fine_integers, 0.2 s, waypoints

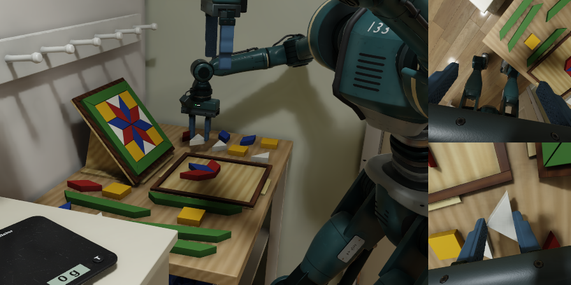R 336 -538 58, 0 0 -100, 86 -50 0, 37. L 415 38 415, 0 0 -100, 0 -100 0, 110. Base. Camera 597 877 567, -20 -92 -35, -98 20 4
33573,-53750,5809,-27219,-15643,-37,3671,41459,3801,41463,-31412,-6,-3,11000,0,0,0

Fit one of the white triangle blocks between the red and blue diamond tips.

35423,-48322,6651,-27090,-15862,-70,3315,41473,3815,41457,-31415,-6,-2,11000,-7,-22,2
